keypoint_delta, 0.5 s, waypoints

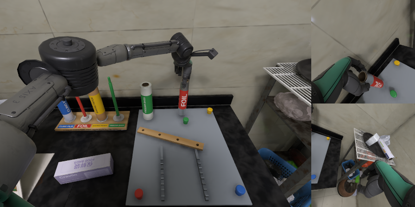R 418 223 121, 0 100 0, 52 0 85, 11, tips 14 28 124, 15 65 125, 7 44 74, -10 41 66, -22 39 60. L 121 355 598, -1 100 1, -29 0 -96, 33, tips 15 -22 125, 23 -69 125, 6 -70 126, -10 -40 64, -21 -39 58. Base. Head 23 34. Camera 1354, -2 62 78, 100 3 0

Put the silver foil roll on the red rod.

R500500499497499497502499504t499500500i500500501m500500500r500500499l500500500 L457397497507501514496501485t501488497i500507499m500507498r500500494l501499495 B500500500
